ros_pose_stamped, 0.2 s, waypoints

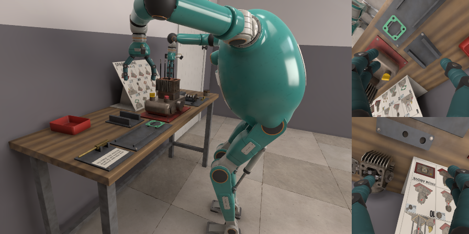R 518 -353 855, 4 -4 -100, -22 97 -5, 122, tips 0 -70 146, 12 69 147, -12 69 147. L 463 249 913, 0 0 -100, 82 58 0, 103, tips 0 61 146, 12 -60 147, -12 -60 147. Base. Camera 39 1105 1063, 26 -91 -33, -96 -29 4
right_pose: {position: {x: 0.5177, y: -0.3534, z: 0.8550}, orientation: {x: -0.110, y: 0.993, z: -0.022, w: 0.018}}
right_gripper: {position: 0.1217}
right_thumb: {thumb_x: 0.0000, thumb_y: -0.0698, thumb_z: 0.1456}
right_index: {index_x: 0.0115, index_y: 0.0689, index_z: 0.1466}
right_middle: {middle_x: -0.0115, middle_y: 0.0690, middle_z: 0.1466}
left_pose: {position: {x: 0.4626, y: 0.2486, z: 0.9135}, orientation: {x: 0.461, y: 0.887, z: -0.001, w: 0.003}}
left_gripper: {position: 0.1033}
left_thumb: {thumb_x: 0.0000, thumb_y: 0.0605, thumb_z: 0.1459}
left_index: {index_x: 0.0115, index_y: -0.0600, index_z: 0.1465}
left_middle: {middle_x: -0.0115, middle_y: -0.0598, middle_z: 0.1469}
base: {forward: 0.0000, left: 0.0000, turn_left: 0.000}

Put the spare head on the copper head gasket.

right_pose: {position: {x: 0.5661, y: -0.4432, z: 0.8050}, orientation: {x: -0.333, y: 0.941, z: -0.051, w: 0.026}}
right_gripper: {position: 0.1213}
right_index: {index_x: 0.0115, index_y: 0.0684, index_z: 0.1466}
right_middle: {middle_x: -0.0115, middle_y: 0.0685, middle_z: 0.1466}
left_pose: {position: {x: 0.4620, y: 0.2487, z: 0.9138}, orientation: {x: 0.461, y: 0.887, z: -0.001, w: 0.002}}
left_gripper: {position: 0.1034}
left_thumb: {thumb_x: 0.0000, thumb_y: 0.0607, thumb_z: 0.1458}
left_index: {index_x: 0.0115, index_y: -0.0602, index_z: 0.1469}
left_middle: {middle_x: -0.0115, middle_y: -0.0594, middle_z: 0.1470}
base: {forward: -0.0007, left: 0.0004, turn_left: 0.000}
